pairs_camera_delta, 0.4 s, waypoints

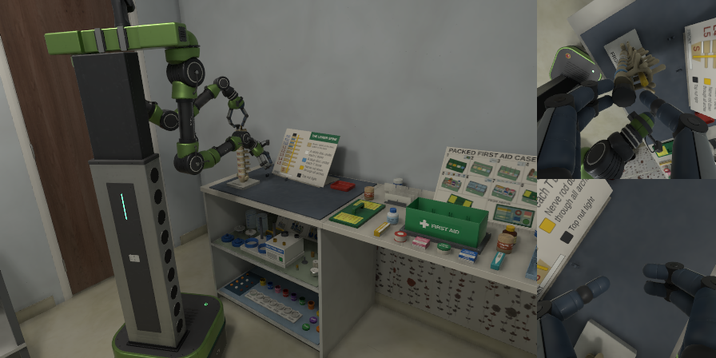R 14 -73 1934, 63 73 26, -15 44 -88, 36, tips 0 -27 129, 12 26 130, -12 27 131. L -169 -303 2000, 6 95 32, 95 -15 26, 32, tips 0 25 145, 12 -24 146, -12 -24 147. Base. Camera 1507, -6 -95 -32

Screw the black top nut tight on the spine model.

R: position x=+0 y=+0 z=+0 grip=+1 thumb thumb_x=+0 thumb_y=+0 thumb_z=+0 index index_x=+0 index_y=+0 index_z=+0 middle middle_x=+0 middle_y=+0 middle_z=+0 | L: position x=+0 y=+0 z=+1 rotation rx=+0.1 ry=+0.2 rz=+0.2 grip=-9 thumb thumb_x=+0 thumb_y=-4 thumb_z=+0 index index_x=+0 index_y=+5 index_z=+0 middle middle_x=+0 middle_y=+5 middle_z=+0 | base forward=+0 left=+0 turn_left=+0.0
